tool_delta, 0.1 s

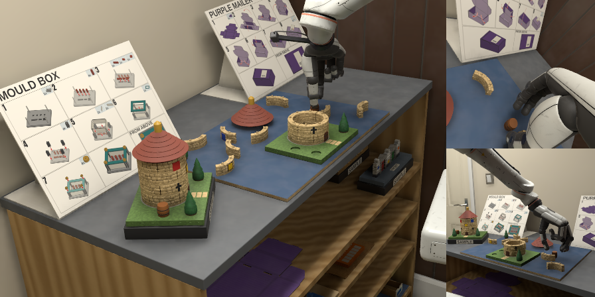R 212 647 1661, 0 100 0, 18 0 98, 44, tips 21 34 177, 34 100 178, 9 99 178, -14 57 94, -30 55 85. Base. Camera 708, -3 43 90, 100 6 0

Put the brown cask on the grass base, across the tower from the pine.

R501500503500500500493t500506500i500493500m500495500r500500500l501500500
